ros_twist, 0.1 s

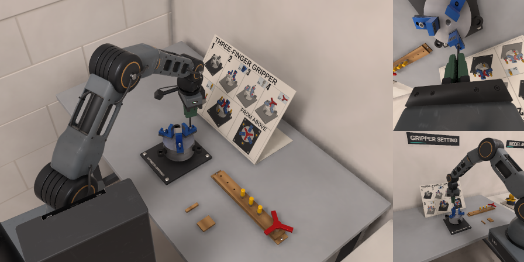R 283 -462 183, 1 -1 -100, 99 -17 1, 4. Base. Camera -637 24 1162, 61 -34 -72, -49 -87 -1

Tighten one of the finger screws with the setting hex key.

twist: {linear: {x: 0.000, y: 0.000, z: 0.000}, angular: {x: -0.01, y: -0.02, z: -2.16}}
gripper: {position: 0.000}
cmd_vel: {linear: {x: 0.000, y: 0.000}, angular: {z: 0.00}}
